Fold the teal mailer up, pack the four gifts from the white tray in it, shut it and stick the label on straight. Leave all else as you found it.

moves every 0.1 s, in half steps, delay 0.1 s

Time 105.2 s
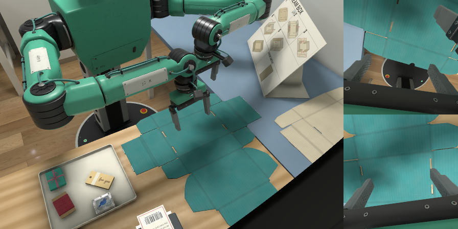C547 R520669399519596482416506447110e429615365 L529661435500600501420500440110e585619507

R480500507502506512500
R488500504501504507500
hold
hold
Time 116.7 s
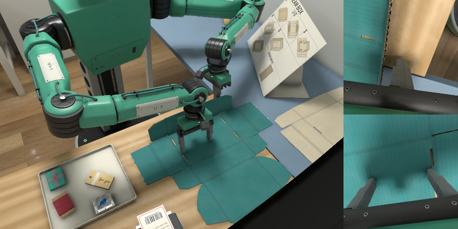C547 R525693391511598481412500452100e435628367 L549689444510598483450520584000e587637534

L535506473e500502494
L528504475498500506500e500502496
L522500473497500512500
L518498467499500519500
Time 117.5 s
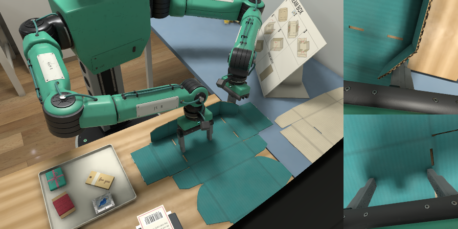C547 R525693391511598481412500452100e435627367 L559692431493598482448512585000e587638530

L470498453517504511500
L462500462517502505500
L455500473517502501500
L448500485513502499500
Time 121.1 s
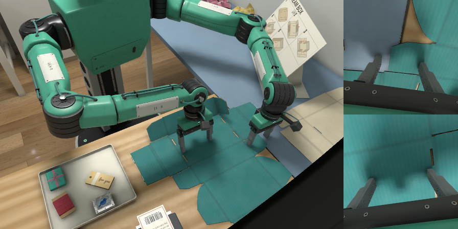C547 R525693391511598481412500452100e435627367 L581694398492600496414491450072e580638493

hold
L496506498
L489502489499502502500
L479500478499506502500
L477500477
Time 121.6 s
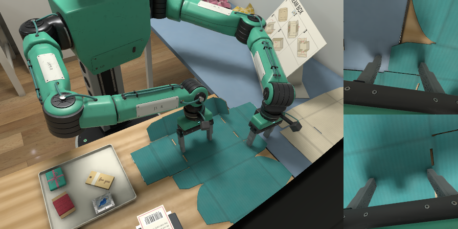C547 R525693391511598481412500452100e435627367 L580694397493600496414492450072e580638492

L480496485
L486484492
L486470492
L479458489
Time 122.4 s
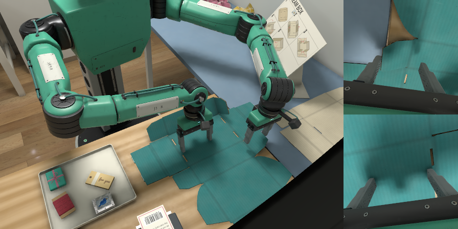C547 R525693391511598481412500452100e435627367 L576686394493600496413492451072e579634489

L508538506
L493518497
L484492491
L480472490
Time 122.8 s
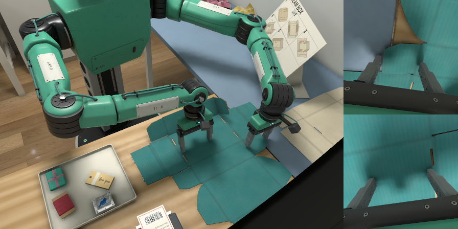C547 R525693391511598481412500452100e435627367 L578692395492600496413491452072e579637490

L475462487
L470460483
L465464481
L461470479
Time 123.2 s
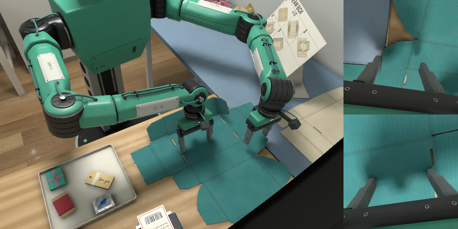C547 R525693391511598481412500452100e435627367 L576685393493600496413492451073e578634488

L463476480
L465480481
L468486482
L488498488501500498500
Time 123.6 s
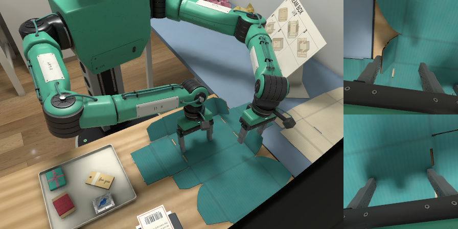C547 R525693391511598481412500452100e435627367 L568680389492600496413491452072e577632484

L506510496502500496495
L514514502502500494500
L515512506503500493495
L516506509506500492500
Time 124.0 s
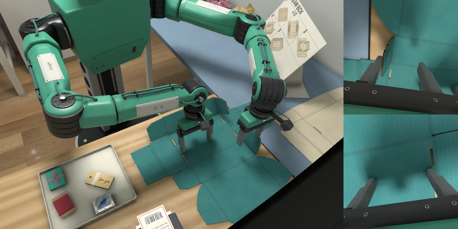C547 R525693391511598481412500452100e435627367 L568681388495600497413494451067e576632483

L516502509506500492495
hold
L504498502501500498495
hold
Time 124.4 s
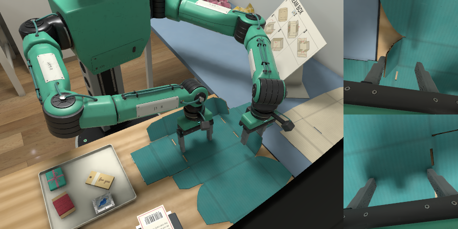C547 R525693391511598481412500452100e435627367 L571682390500600500413500451057e576631483

L500500500500500500495
hold
L498500499500500500495
hold
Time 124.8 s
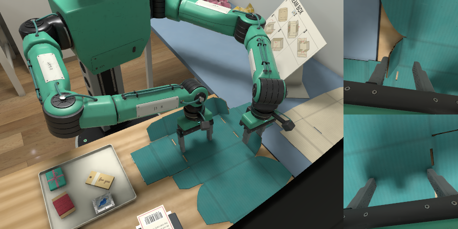C547 R525693391511598481412500452100e435627367 L571682390500600500413500451047e576631483

L498500499500500500495
hold
L498500499500500500495
hold
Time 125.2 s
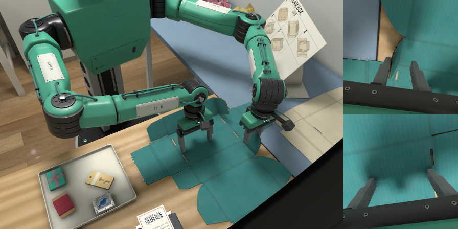C547 R525693391511598481412500452100e435627367 L571682390500600500413500451038e576631483

L500500500500500500495
hold
L500500500500500500495
L498500499
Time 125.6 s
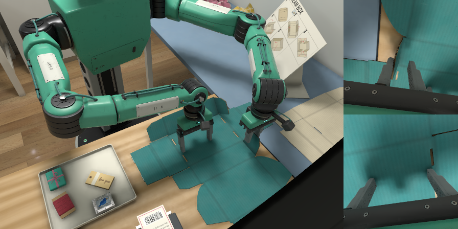C547 R525693391511598481412500452100e435627367 L571682390500600500413500451028e576631483

L498500499500500500495
hold
L498500499500500500495
hold
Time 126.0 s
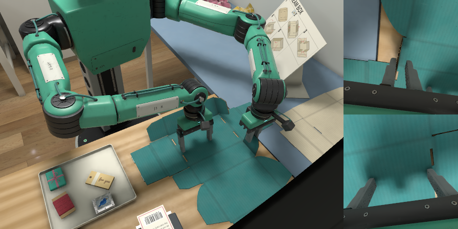C547 R525693391511598481412500452100e435627367 L571682390500600500413500451018e576631483

L500500500500500500496
Le499494497
L500500500500500500497
hold
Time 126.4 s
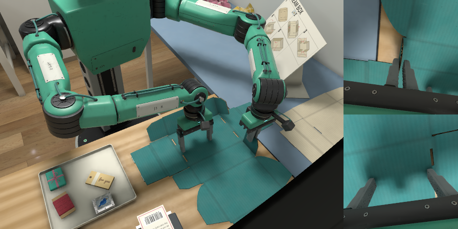C547 R525693391511598481412500452100e435627367 L571682390500600500413500451008e576631483

L498500499500500500497
hold
hold
L496500498499502502505
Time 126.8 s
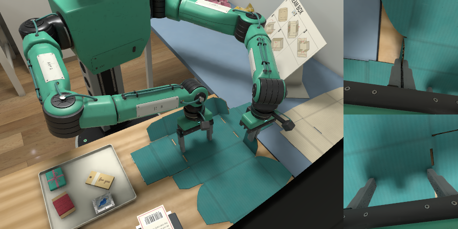C547 R525693391511598481412500452100e435627367 L571682390500600500413500451002e576630483

hold
hold
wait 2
L492492510493500497500
L486484518485500494500
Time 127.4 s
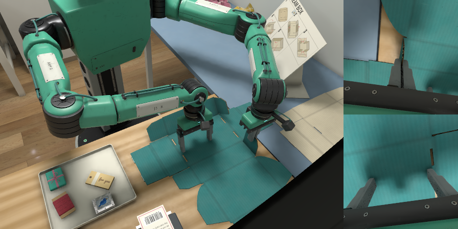C547 R525693391511598481412500452100e435627367 L571682390500600500413500451002e576630483

L481482529482500492500
L478482532483502493500
L477486534485502494505
L475490533485502494500
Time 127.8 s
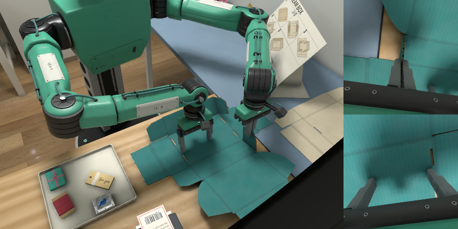C547 R525693391511598482413500451100e435627367 L569680395508599487413501451003e581630493

L475494533485502494500
L475498533485502494500
L475504533485504494500
L476510531486504492500
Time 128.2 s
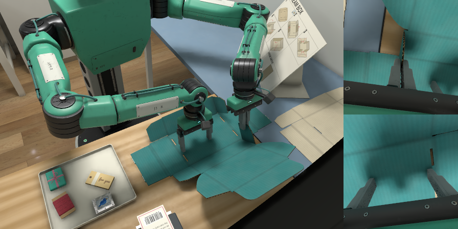C547 R525693392511598482413501450100e435627367 L566679401515596475413500450003e584631504

L476516531486504492500e509508541
L477522529486502492500
L479528528486502492500
L482532523490504494500
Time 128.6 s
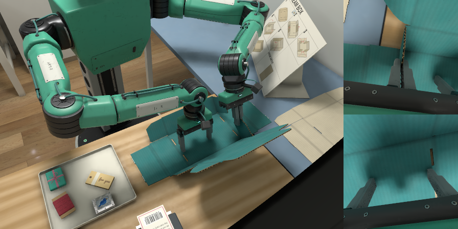C547 R525693392511598482413500450100e435627367 L562682407522590462413500450003e586633513

L488534512502504501500
L496536500518504510500
L499540491524502515500
L502546486522502514500
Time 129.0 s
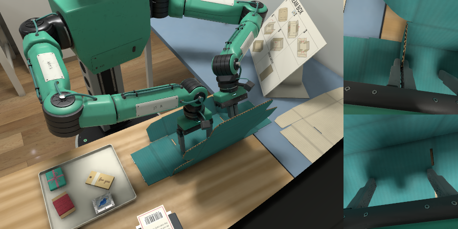C547 R525693392511598482413501450100e435627367 L560686410523589461413500451003e586636516

L503552488514502508500
L502556490
L503542493
L502526494504502502500
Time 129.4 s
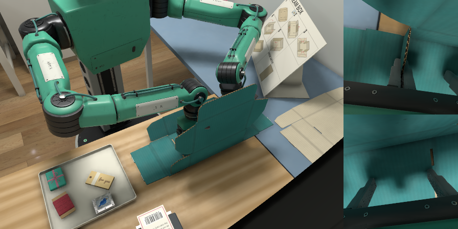C547 R525693391511598481412501452100e435627367 L560692409517593469413500451003e586638512

L502522494
hold
R496520500 L502522494502502501490
R492500503
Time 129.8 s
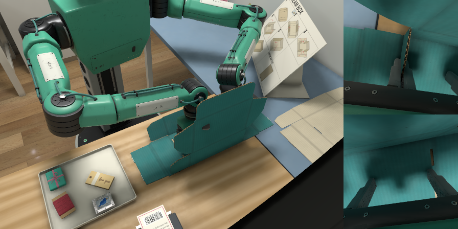C547 R525693391511598481412500452100e435627367 L560693409517594469413500451003e586638511

R483480504
R447472491500500500500e455474479
R411474474500500500460 Le498504495
R391486470500500500460
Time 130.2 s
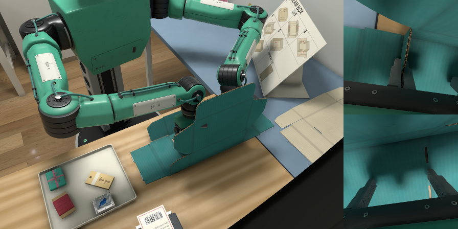C547 R521690391510598481412500452100e431625365 L561693408517594469413500452002e586638511

R387490474500500500460
R387498490502500501460
R388502503500500500460
R396506521493500497467
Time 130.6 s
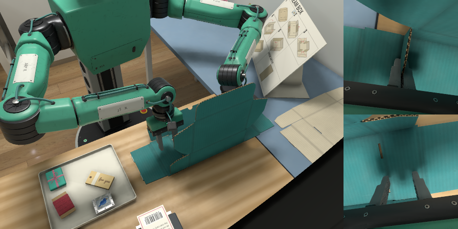C547 R498688386511598481412500452033e409623358 L561693408517594469413500451002e586637511

R413506537482500492500
R440506560469500485500e497498501
R471508575463500480500e550500506
R524506573476500485500e597506517
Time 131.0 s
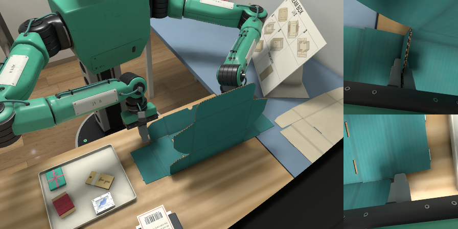C547 R479689394517594469412500452000e398623356 L561693408517594469413500451002e586638512

R563506557e609510524
R559506514498500499500
R533502477500500500500
R514500460508500497500
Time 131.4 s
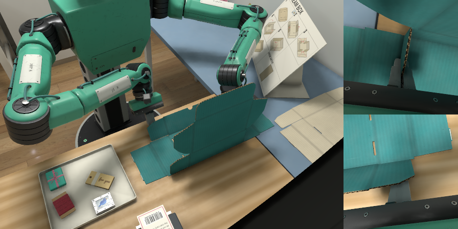C547 R487691404523588459412500452000e415624359 L561693408517594469413500451002e586638511

R510502465517500496500
R517502466525498493500
R525500465531498493500
R535500469537496500500
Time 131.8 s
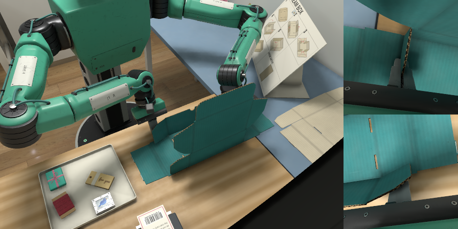C547 R491691397525591468413508452000e407626357 L561693408517594469413500451002e586638511

R546500478541496506500e496508498
R552502489541494515500
R553500503542492520500
R550500515531494519500
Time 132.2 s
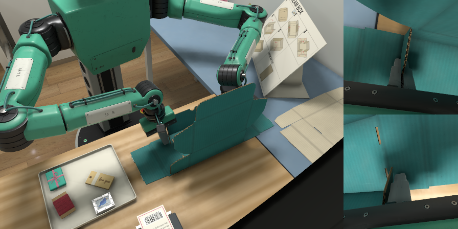C547 R499691392522598495413517453000e405628357 L561693408517594469413500451002e586638511

R544500525517496516500
R538498538508498512500
R530498547505498509500
R516500554501500507500
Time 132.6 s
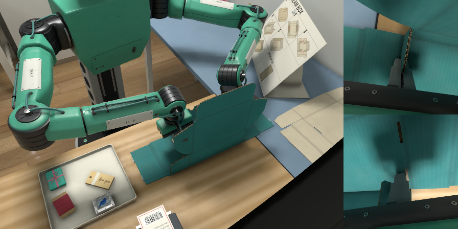C547 R509691397509599512413514453000e417631360 L561693408517594469413500451002e586638511

R504500552500500504500
R501498535e519490506
Re507492505 Le498504490
R500496494
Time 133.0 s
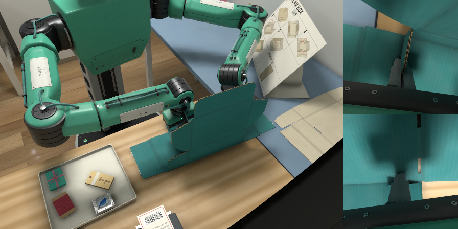C547 R511691406505599512413510453000e425630362 L561693408516594468412499453002e586638512

R500496480501500498500
R491502455498500495500
R478500434498502490500
R464498431496502483500
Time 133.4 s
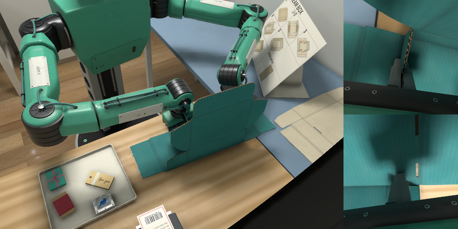C547 R511691402507599512413512452000e422630361 L561693408516594469412499453002e586637512

R455494438499502478500
R452488432507502468500
R456480425517502464500e365524485
R455476421521500461500
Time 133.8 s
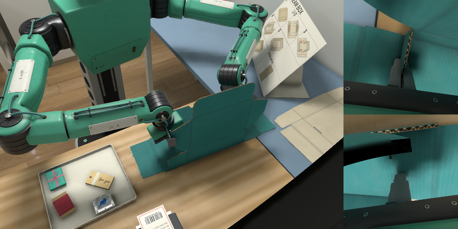C547 R503689388523597512415526454000e401632356 L561693408516594469412499453002e586637512

R460474420521500459500
R478480419520500463500
R501488416518500467500
R525496419517500470500
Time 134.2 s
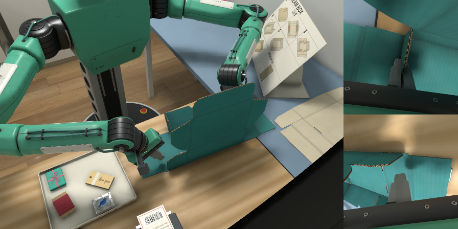C547 R495684371549583526427555460000e376639357 L561693408516594469412499453002e586637512

R542500435515500476500
R562506476508500486500e548522499
R571508517502500494500e562506496
R553504535
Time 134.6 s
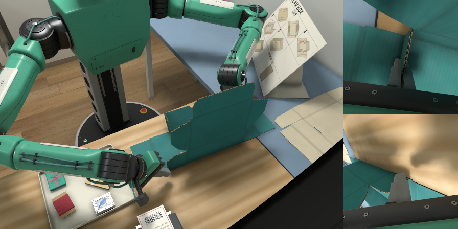C547 R503684358562571534438571466000e378646357 L561693408516594469412499452002e586637512

R517502531496500498500
R494502524482500490500
R485504524466502483500
R483506530453502483500
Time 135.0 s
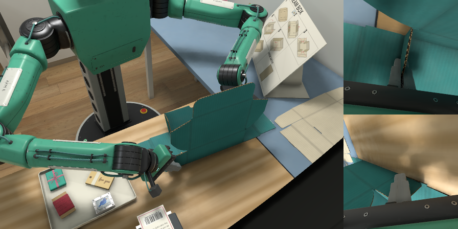C547 R509685364564570530440571463000e382646357 L561693408516594469412499452002e586637512

R488506538447502487500
R498506547451508508500
R508504549460518529500
R522504546464526545500
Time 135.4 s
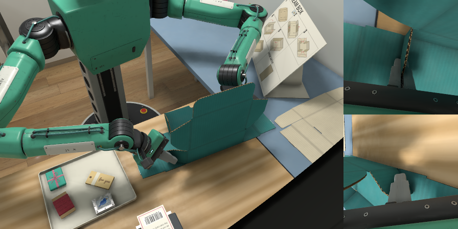C547 R506687372569572504443557442000e378643357 L561693408516594469412499452002e586637512

R530506543468528551500
R535504534474526547500
R542508529480520542500e644462524
R552512520490514535500
